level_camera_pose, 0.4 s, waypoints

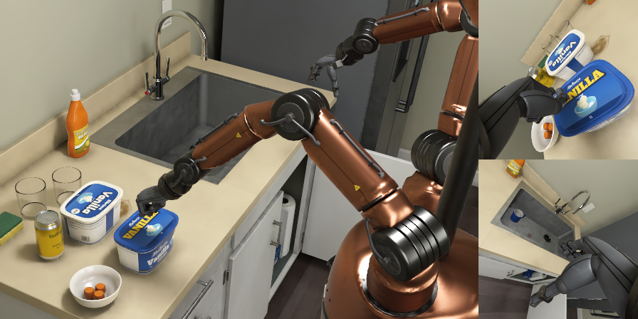R 293 792 1605, 0 100 0, -64 0 77, 81, tips 13 -10 103, 18 89 104, 3 90 105, -11 90 102. L -142 996 1233, 0 100 -1, 96 -1 -29, 0, tips 29 -56 86, 17 -35 54, 5 -33 54, -8 -31 51. Camera 1138, 4 55 84, 100 -7 0
R573698651500600500436500577081t500500500i500500500m500500500r500500500 L464749558500600499596499471000t500500500i500500500m500500500r500500500

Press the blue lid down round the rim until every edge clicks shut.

L464760561t500501500m500499499r500500499
